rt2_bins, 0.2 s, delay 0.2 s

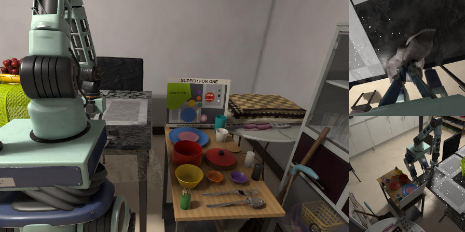R 309 -4 781, -9 1 -100, -1 -100 -1, 7. Base. Camera -494 -247 1248, 91 -12 -41, -10 -99 6

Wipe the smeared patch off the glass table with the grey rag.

0 137 114 156 128 127 128 247 128 128 128
